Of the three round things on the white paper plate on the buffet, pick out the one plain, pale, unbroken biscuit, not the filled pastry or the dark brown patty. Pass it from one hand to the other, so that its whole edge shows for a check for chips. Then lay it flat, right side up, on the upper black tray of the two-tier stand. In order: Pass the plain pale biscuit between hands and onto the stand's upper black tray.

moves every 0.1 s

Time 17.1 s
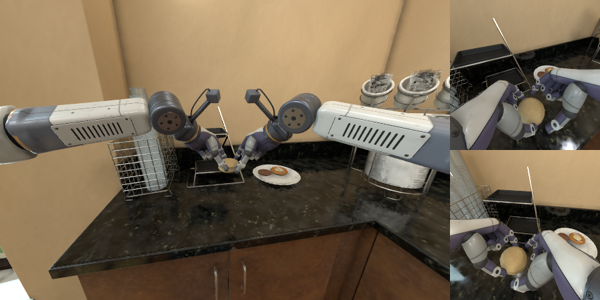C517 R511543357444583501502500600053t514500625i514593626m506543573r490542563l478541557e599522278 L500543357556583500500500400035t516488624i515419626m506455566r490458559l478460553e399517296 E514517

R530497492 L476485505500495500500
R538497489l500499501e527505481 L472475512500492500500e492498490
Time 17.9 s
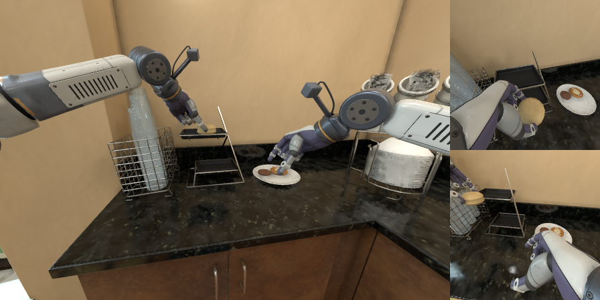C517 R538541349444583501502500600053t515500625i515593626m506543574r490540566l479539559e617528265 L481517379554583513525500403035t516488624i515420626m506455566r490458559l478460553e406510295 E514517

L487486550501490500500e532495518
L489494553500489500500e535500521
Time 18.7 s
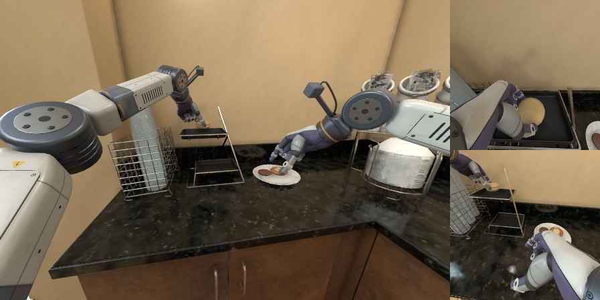C517 R538541349444583501502500600053t515500625i515593626m506543574r490540566l479539559e617528264 L474521417548583527549499413035t516488624i515420626m506455566r490458559l478460553e431515312 E514517

L499512503501497500500
L499507500
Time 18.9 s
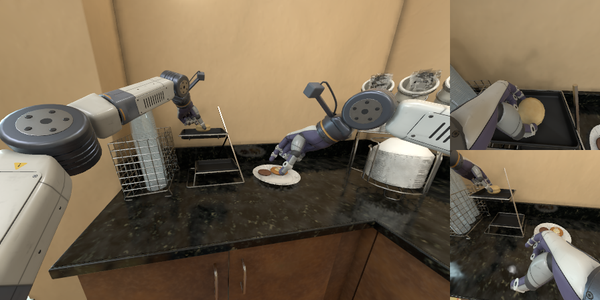C517 R538541349444583501502500600053t515500625i515593626m506543574r490540566l479539559e617528264 L473524418548583529551500414035t516488624i515420626m506455566r490458559l478460553e430516312 E514517

hold
hold
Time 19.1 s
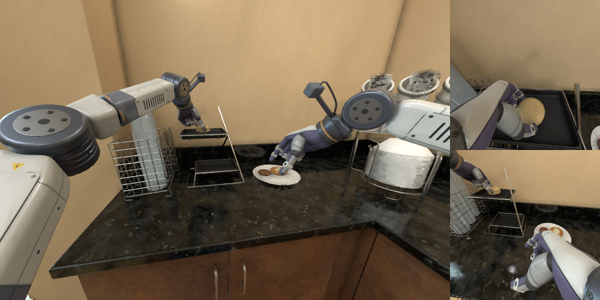C517 R538541349444583501502500600053t515500625i515593626m506543574r490540566l479539559e617528264 L474525418548583529552500414035t516488624i515420626m506455566r490458559l478460553e430516312 E514517

hold
L500501500
L500503500
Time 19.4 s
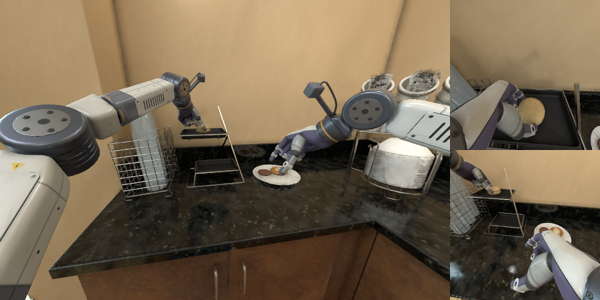C517 R538541349444583501502500600053t515500625i515593626m506543574r490540566l479539559e617528264 L474525418548583529552500414035t516488624i515420626m506455566r490458559l478460553e430516312 E514517

L500504500
L500505500
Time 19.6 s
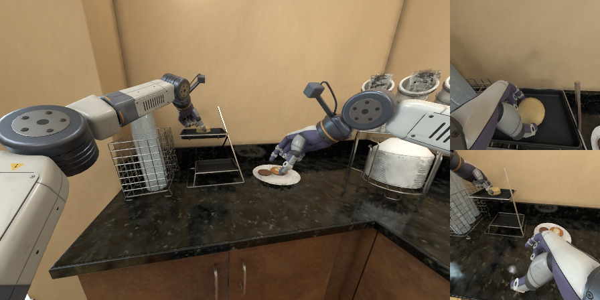C517 R538541349444583501502500600053t515500625i515593626m506543574r490540566l479539559e617528264 L474526418548583529552500414035t516488624i515420626m506455566r490458559l478460553e429516312 E514517

L500505500
L500505500
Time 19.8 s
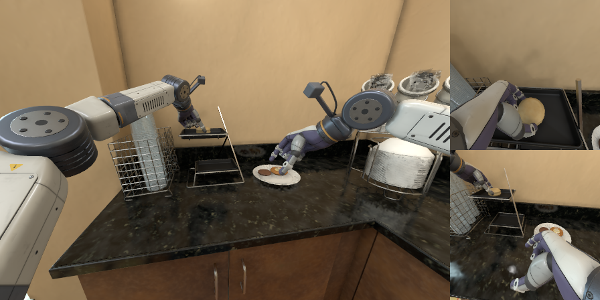C517 R538541349444583501502500600053t515500625i515593626m506543574r490540566l479539559e617528264 L474527418548583529552500414035t516488624i515420626m506455566r490458559l478460553e428516312 E514517

L500505500
L500505500
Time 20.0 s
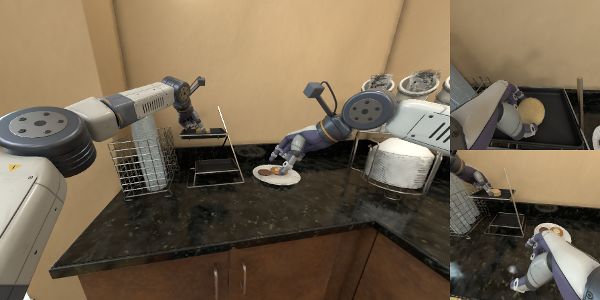C517 R538541349444583501502500600053t515500625i515593626m506543574r490540566l479539559e617528264 L474528418548583529552500414035t516488624i515420626m506455566r490458559l478460553e428517312 E514517

L500505500
L500504500
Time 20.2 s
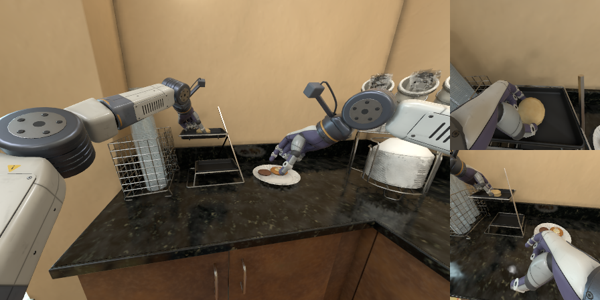C517 R538541349444583501502500600053t515500625i515593626m506543574r490540566l479539559e617528264 L474529418548583529552500414035t516488624i515420626m506455566r490458559l478460553e427517312 E514517

L500500500
hold
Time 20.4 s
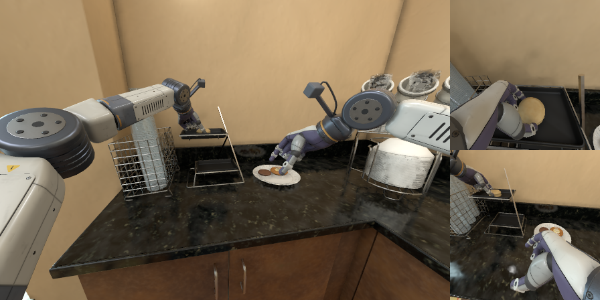C517 R538541349444583501502500600053t515500625i515593626m506543574r490540566l479539559e617528265 L473529418548583529552500414035t516488624i515420626m506455566r490458559l478460553e427517312 E514517

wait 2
L500500500
hold
Lt501496500i500505500
Lt500498500i500502500
Lt500501500i500499500
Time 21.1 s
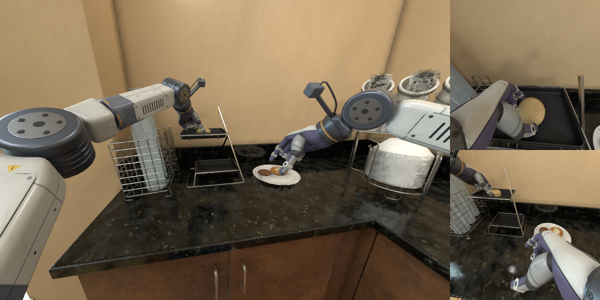C517 R538541349444583501502500600053t515500625i515593626m506543574r490540566l479539559e617528264 L474529418548583529552500414037t516489625i515419626m506455566r490458559l478460553e427517312 E514517

Lt500503500i500497500
Lt500505500i500495500
Lt499505500i500494500m500501503r500500502l500500502
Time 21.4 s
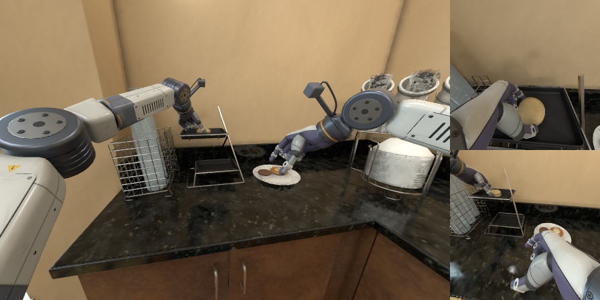C517 R538541349444583501502500600053t515500625i515593626m506543574r490540566l479539559e617528264 L474529418548583529552500414041t516492625i515416626m506456566r490458559l478460554e427517312 E514517

Lt499503500i500496500m500501505
Lm500500506
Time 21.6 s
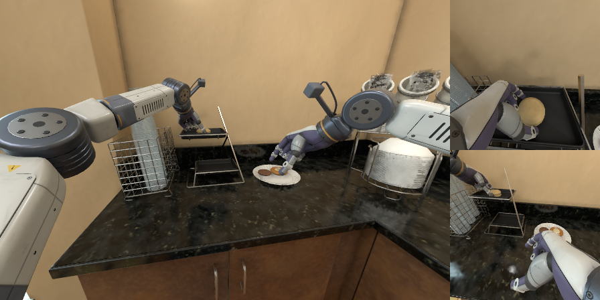C517 R538541349444583501502500600053t515500625i515593626m506543574r490540566l479539559e617528264 L474529418548583529552500414044t515494625i515413626m506457570r490458561l478460555e427517312 E514517

Lt500503500i500497500m500500505r500500502l500500502
L500496500t500503500
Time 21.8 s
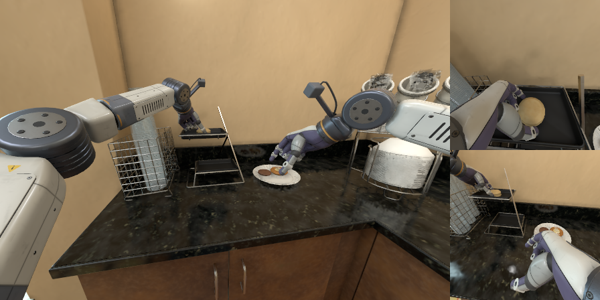C517 R538541349444583501502500600053t515500625i515593626m506543574r490540566l479539559e617528264 L474529418548583529552500414046t515495625i515412626m506456573r490458562l478460556e427517312 E514517

L500492500r499500502
L501484499m500500501r499500502l500500502
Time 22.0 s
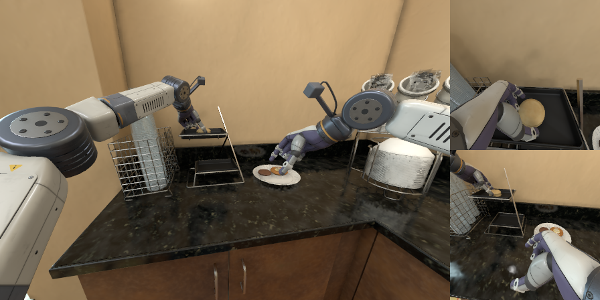C517 R538541349444583501502500600053t515500625i515593626m506543574r490540566l479539559e617528264 L473527418548583529552500414048t515496625i515410626m506456574r490458563l478460557e428517312 E514517

L501476496
L502468489
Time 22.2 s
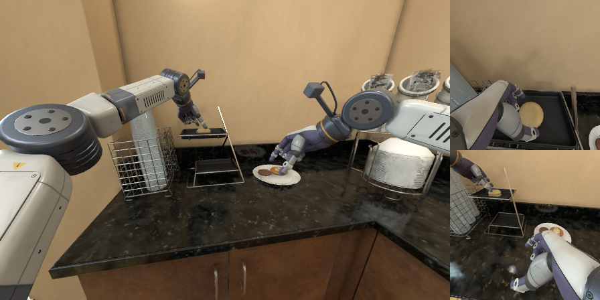C517 R538541349444583501502500600053t515500625i515593626m506543574r490540566l479539559e617528264 L474521416548583529552500414048t515497625i515410626m506456574r490458564l478460558e431515312 E514517

L503465481r500501501
L506470470l501501501
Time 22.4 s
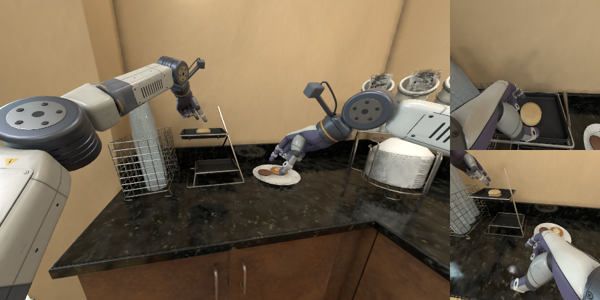C517 R538541349444583501502500600053t515500625i515593626m506543574r490540566l479539559e617528264 L475513411548583529552500414048t515497625i515410626m506456574r490459565l478460558e432513310 E514517

L507479462e481481478
L506487458r500501501e476482475
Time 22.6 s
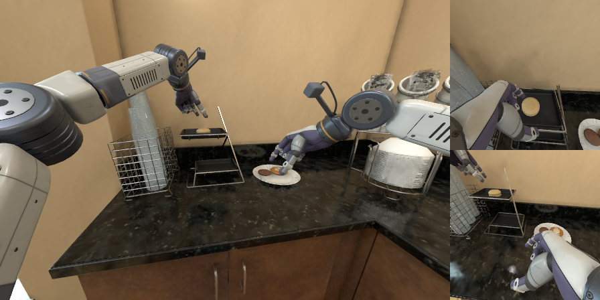C517 R538540349444583501502500600053t515500625i515593626m506543574r490540566l479539559e617528264 L476509403547583529552501415048t515497625i515410626m506456574r490459565l479461559e428508305 E514517

L507491458e475486477
L507494463e480490481
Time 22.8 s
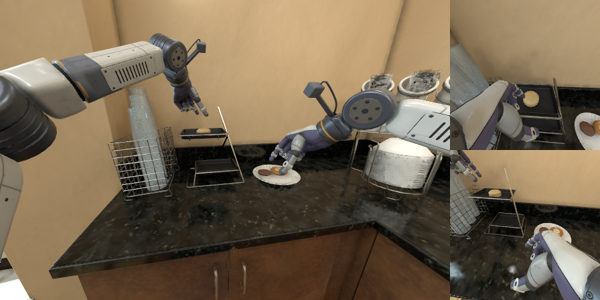C517 R538540349444583501502500600053t515500625i515593626m506543574r490540566l479539559e617528264 L478508394547583530552501415048t515497625i515410626m506456574r490460566l479461559e422506300 E514517

L505496470
L503498480
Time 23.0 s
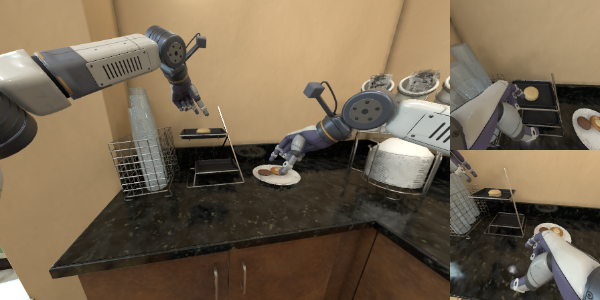C517 R538541349444583501502500600053t515500625i515593626m506543574r490540566l479539559e617528264 L479507388547583530552501415048t515497625i515410626m506456574r490460566l479461559e419504297 E514517

L503498488
L501499494
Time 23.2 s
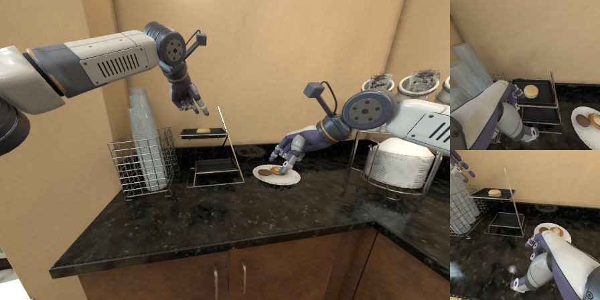C517 R538541349444583501502500600053t515500625i515593626m506543574r490540566l479539559e617528264 L479506386547583529552500415048t515497625i515410626m506456574r490460566l479461559e418503295 E514517

hold
hold
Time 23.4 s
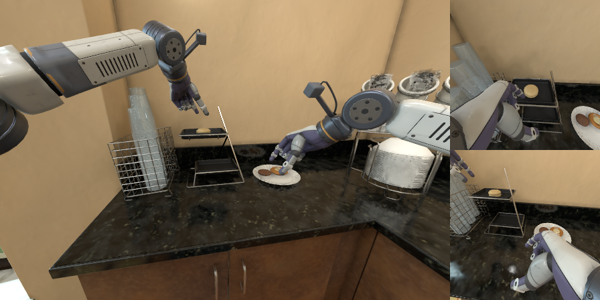C517 R538540349444583501502500600053t515500625i515593626m506543574r490540566l479539559e617528264 L479506386548583529552500415048t515497625i515410626m506456574r490460566l479461559e417503295 E514517

hold
hold
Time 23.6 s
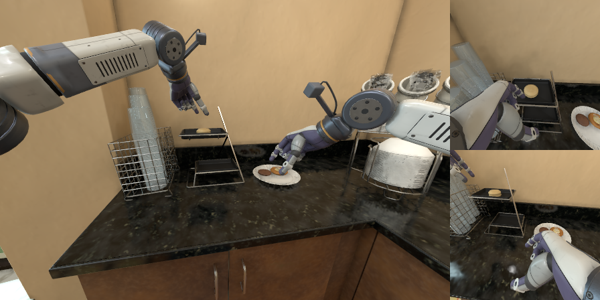C517 R538541349444583501502500600053t515500625i515593626m506543574r490540566l479539559e617528264 L479506386548583529552500414048t515497625i515410626m506456574r490460566l479461559e417503295 E514517

hold
hold
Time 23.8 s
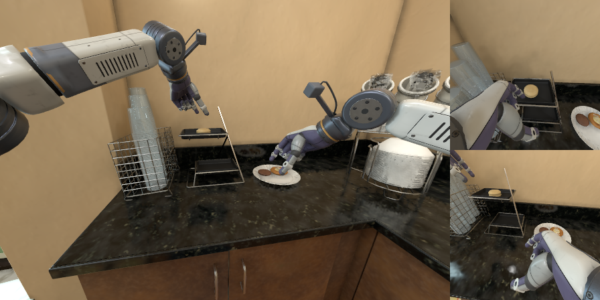C517 R538540349444583501502500600053t515500625i515593626m506543574r490540566l479539559e617528264 L479506386548583529552500414048t515497625i515410626m506456574r490460566l479461559e417503295 E514517

hold
hold
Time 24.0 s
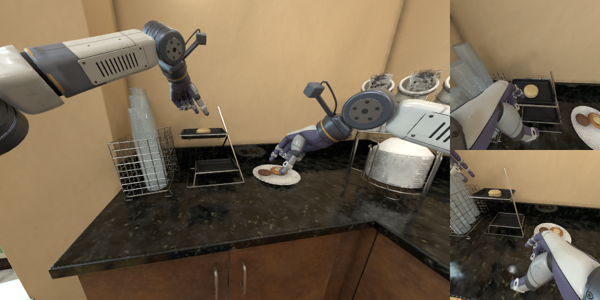C517 R538540349444583501502500600053t515500625i515593626m506543574r490540566l479539559e617528264 L479506386548583529552500414048t515497625i515410626m506456574r490460566l479461559e417503295 E514517

done
